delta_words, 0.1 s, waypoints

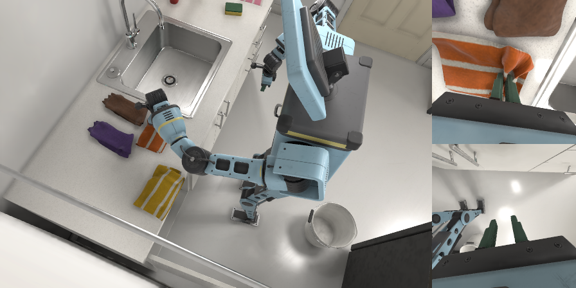R 362 1399 1024, -2 100 0, 14 0 99, 30. L -156 1246 679, -1 100 1, 38 0 93, 7. Base. Camera 2173, 7 90 43, 100 -7 0

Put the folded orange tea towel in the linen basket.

R right 0 tipleft 1 L up 22 near 6 tipaway 0 close 2 B500500500
